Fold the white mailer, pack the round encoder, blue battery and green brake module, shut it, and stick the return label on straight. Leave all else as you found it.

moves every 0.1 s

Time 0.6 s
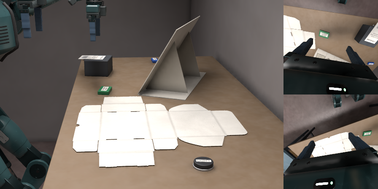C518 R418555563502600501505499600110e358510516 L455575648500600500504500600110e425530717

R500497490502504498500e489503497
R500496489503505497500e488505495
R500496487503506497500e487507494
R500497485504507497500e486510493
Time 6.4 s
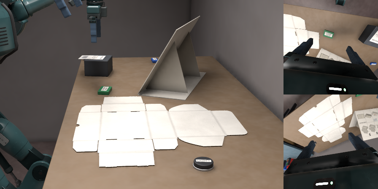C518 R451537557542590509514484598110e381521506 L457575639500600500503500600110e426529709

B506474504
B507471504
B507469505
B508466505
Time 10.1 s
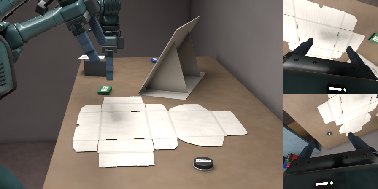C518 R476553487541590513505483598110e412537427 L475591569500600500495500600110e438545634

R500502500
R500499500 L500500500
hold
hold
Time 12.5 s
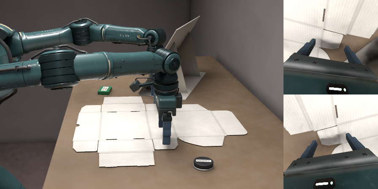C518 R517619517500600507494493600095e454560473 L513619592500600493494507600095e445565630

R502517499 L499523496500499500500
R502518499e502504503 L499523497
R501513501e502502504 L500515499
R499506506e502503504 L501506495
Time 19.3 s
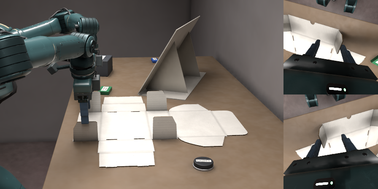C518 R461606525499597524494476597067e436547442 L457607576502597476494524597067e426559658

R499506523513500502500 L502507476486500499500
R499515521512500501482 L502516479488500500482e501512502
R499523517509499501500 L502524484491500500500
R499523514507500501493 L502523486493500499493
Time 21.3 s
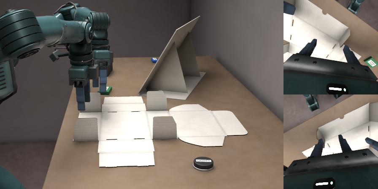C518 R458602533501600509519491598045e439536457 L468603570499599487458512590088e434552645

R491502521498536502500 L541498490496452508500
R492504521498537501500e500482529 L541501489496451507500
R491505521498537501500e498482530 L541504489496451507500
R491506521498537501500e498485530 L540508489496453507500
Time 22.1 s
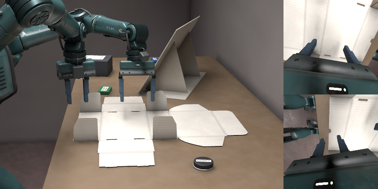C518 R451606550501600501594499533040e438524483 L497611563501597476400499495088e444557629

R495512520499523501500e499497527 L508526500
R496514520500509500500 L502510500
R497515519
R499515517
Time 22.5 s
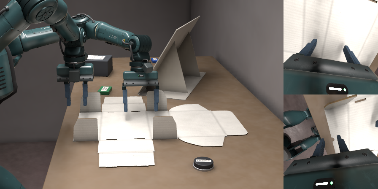C518 R449611559500600500600500506040e439524494 L500620563501597476400500494088e445560628

R499510510
hold
R500500500
hold
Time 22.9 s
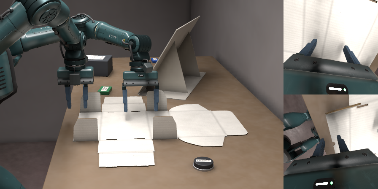C518 R449615563500600500600500506040e440525497 L500620563501597476400500494088e445560628

hold
hold
R484509500500500502500 L500512500
R471518500500500503500 L501524500
R474522500 L500525501
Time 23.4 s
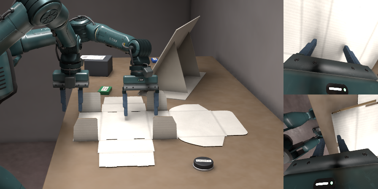C518 R444617563498600500600502506040e440526498 L500623563501597476400500494088e445563628

R484522499 L500517500
R493519499 L500514500500500500500
R501515500
R509508501
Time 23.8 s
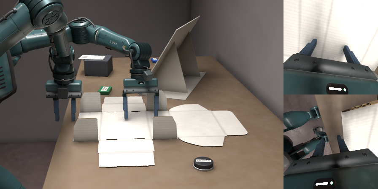C518 R438626563498600500600502506040e441528502 L500626563501597475400500494088e446564628

R514504501
R515503501 L500514500
R510502501
R506497500
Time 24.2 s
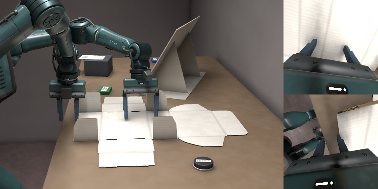C518 R441626563497600500600503506039e442529501 L500626563501597475400500494088e446564628

R506491500
R508483500e495492495
R512477501
R516475501
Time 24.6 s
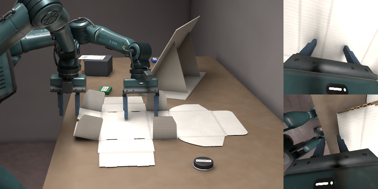C518 R442620563496600500600504506039e440527499 L500626563502597475400500494087e446564628

R517476501500501498511
R507481500500501496500
R497487500501500494522
R508496501501500490500
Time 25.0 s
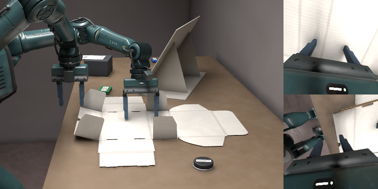C518 R443612563500600500600499506059e438523497 L500626563501597475400500494087e446564628

R524505501501500487505
R527515501501500485500
R520521501501500485500
R514521501501500487500e485493524
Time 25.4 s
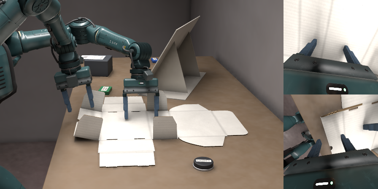C518 R452618563521598501598479505064e434520503 L500626563501597475400500494087e446564628

R511516501501499490496
R512504500502499494500
R513493500504499499488
R513488500507498502500
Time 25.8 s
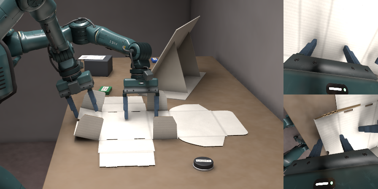C518 R456620564531595504595469506057e431518505 L500626563501597475400500494087e446564628

R517488501510497504482
R517493502511497508500
R519497501512497511479
R518502501513497513500
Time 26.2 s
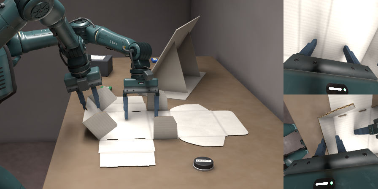C518 R460616564521596519597478506031e438524490 L500626563501597475400500494087e446564628

R519506500513498513482
R515507501512499513500
R511506500511499512500
R507504500507500508500
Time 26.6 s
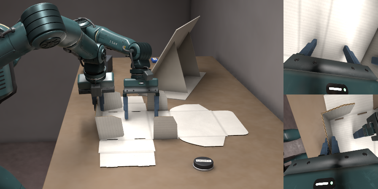C518 R466617565500592539600498506008e447538477 L500626563501597475400500494087e446564628

hold
hold
R502502499500500500492
hold
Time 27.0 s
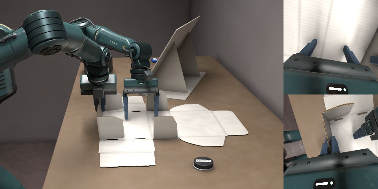C518 R467617564498591541600499506006e448540476 L500626563501597475400500494087e446564628

hold
hold
L501511501501500500515
R499506500 L508495504504500500500e502492491
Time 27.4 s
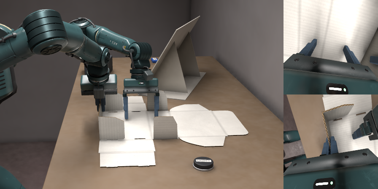C518 R468617565499591541600498505003e448540476 L500626563501597475400500494089e446564628

R499510499 L519478509508500500500
R499511499 L531473517508500500500
L535483528508500500500
L522495542508500500500
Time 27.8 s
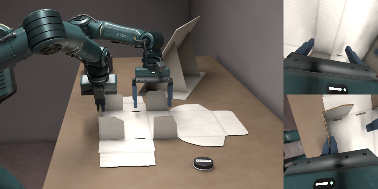C518 R468617565500591541600498506003e448539476 L511618570501599487400500494102e448560618

L505499547508500500500
L499500533505500500500
hold
L501501501
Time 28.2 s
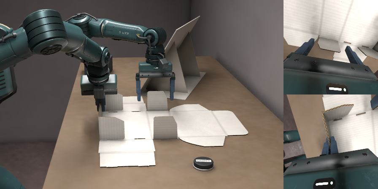C518 R468617565499591541600498506003e448539476 L513617584501600494400500494102e446559623

hold
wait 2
L501502500
L502502500
hold
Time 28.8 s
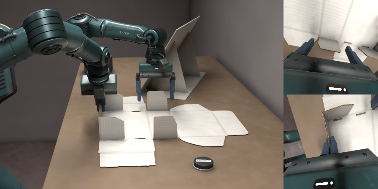C518 R468617565499591541600498506002e448539476 L513618584501600494400500494102e446559623

hold
hold
L495501499
L489500498
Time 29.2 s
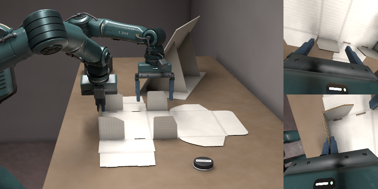C518 R468617565499591541600498506002e448539476 L511618583501600494400500494102e446559624

L488494499
L489488499500500501494
L488486499
L485488498500500501494
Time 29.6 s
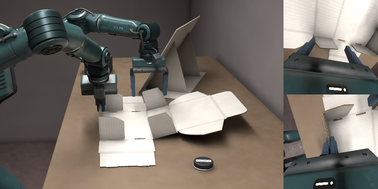C518 R468617565499591541600498506002e448540476 L507612583502600495400501493094e444556628

L483489498499500501500
R499511499500500502500 L482491498498501502495
L481494499497501502500
L480497498496500502500e490494516
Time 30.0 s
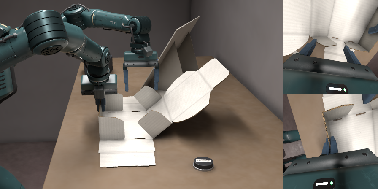C518 R468617565499591541600499506002e448540476 L500608583502600492400502494089e441552634

L479499498495500502500
L478502498496500502500
L477505499496500502500
L478507499496501502500
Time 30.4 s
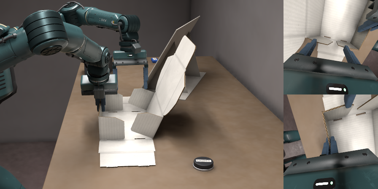C518 R468617565499591541600498506003e448540476 L490607582503599485400502493089e436551642

L479510499497501502500
L481512499498500502485
L486515499
L491516499
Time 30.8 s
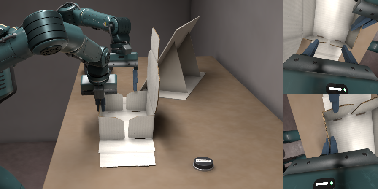C518 R468617565499591541600498506003e448540476 L484608581503598482400502494073e432552648

L496517500
L497516500
hold
hold
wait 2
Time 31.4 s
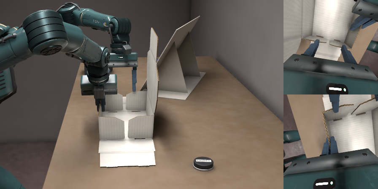C518 R468617565499591541600498506002e448540476 L484609581502598481400501493072e432552648

R499507499500500502527
R499499498500500502540
R501479491500500501540
R502462479500500501533
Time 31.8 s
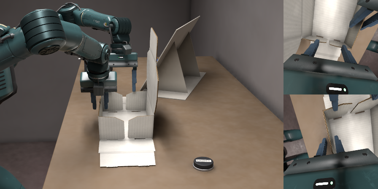C518 R467614563498592540600500506026e447539473 L484609581501598481400500494073e432552648

R504461469
R506469463500499501500e483492465
R509481457499494499500 L498516500
R510491452497488498500
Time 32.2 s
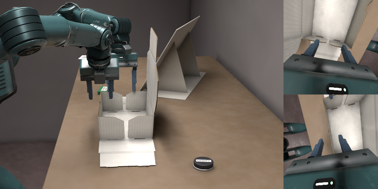C518 R470600547497591540600499509050e440536458 L484609581501598481400500494073e432552648

R511498449495481497500
R511501449494475496500
R512502449494473495500e492511479
R513502448494472495500e491508482
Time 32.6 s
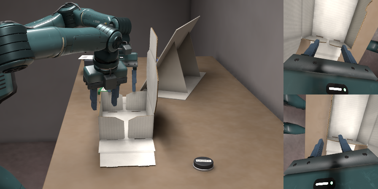C518 R475600521491595530588493547050e436542446 L484609581501598481400500494073e432552648

R515503448493472495500
R517505450493473495500
R521509452494473495500
R525512454494472495500
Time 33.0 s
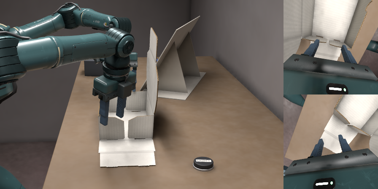C518 R481602502489598519566492575050e434547440 L484609581501598481400500494073e432552648

R528515456493472495500e502507499
R529516456493472494500e503506500
R530516457494472494500e503508499
R529518459494472494500
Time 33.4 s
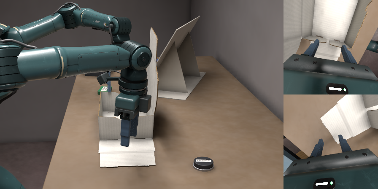C518 R493608483493600506529496596050e434551439 L483609581501598481400500494073e432552648

R524527467493472494500
R517533477494475495500
R510524488496484496500
hold
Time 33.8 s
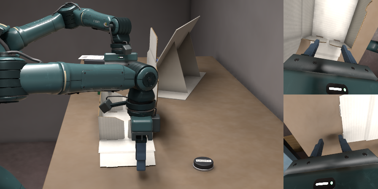C518 R500619472500600497494503600050e436556438 L483609581501598481400500494073e432552648

hold
R501501500
R502503500
R503511500
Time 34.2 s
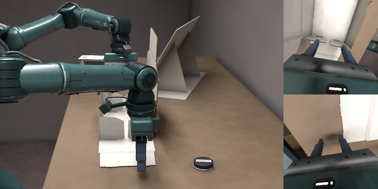C518 R501620472501600497494503600050e436556438 L483609581501598481400500494073e432552648

R503518499
R502519499
R501515501
R501508507
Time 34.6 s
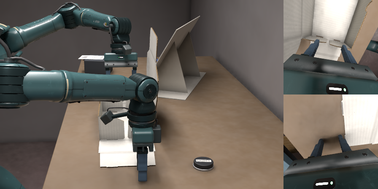C518 R501626472501600497494503600049e437559438 L483609581501598481400500494073e432552648

R500505513
R500504513
R500503509
R500498505502500501500
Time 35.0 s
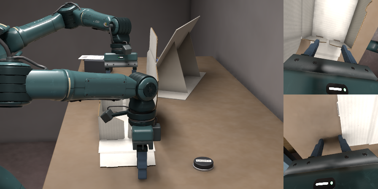C518 R501626474501600496495504600048e437558439 L483609581501598481400500494073e433552648

R500492506504500501500
R500484508e498491501
R500478510
R500477514
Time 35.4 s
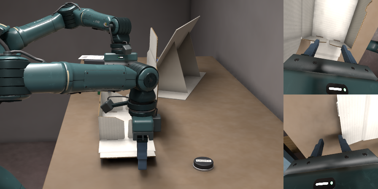C518 R501619476500600499495501600048e437556439 L483609581501598481400500494073e432552648

R500478516
R500480520
R499484519
R500498502
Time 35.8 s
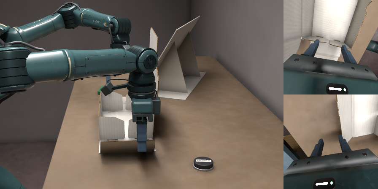C518 R501611481500600499495501600049e438552442 L483609581501598481400500493073e432552648

R501512482
R502522476
R501527481
R501527491502500500500
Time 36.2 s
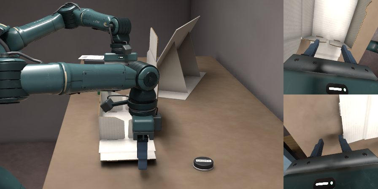C518 R501619473500600500495500600050e436556438 L483609581501598481400500493073e432552648

R501522501504500500500
R500509510511500501500
R500495517519500501505e492505491
R500485521528501497500
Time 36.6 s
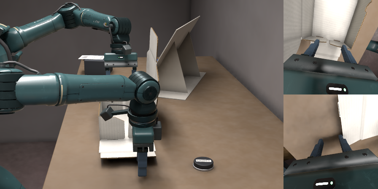C518 R501623475499599515495485599051e434560435 L483609581501598481400500494073e432552648

R499480530536503491514
R498482537538508485500
R498485541536512482507
R498486546531514483500
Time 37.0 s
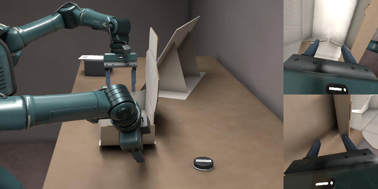C518 R500615489522576562496438578070e421569423 L483609581501598481400500494073e432552648

R498489550526514487500e484511490
R497495550519511492500e497505498
R497500545511506496494e510500506
R498500540501499500500
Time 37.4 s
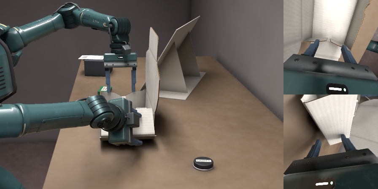C518 R499611511543551575497418557064e419571422 L483609581501598481400500494073e432552648

R499496534492494503495
R499494528485491506500
R500492525481490509493
R500493522478489511500
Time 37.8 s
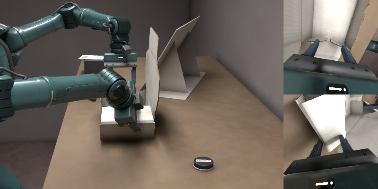C518 R498608523527570566496433574054e431563431 L483609581502598481400500494073e432552648

R501493520477489513495
R501498514475489515500e532472551
R501503507476491515500
R501504502484495510500
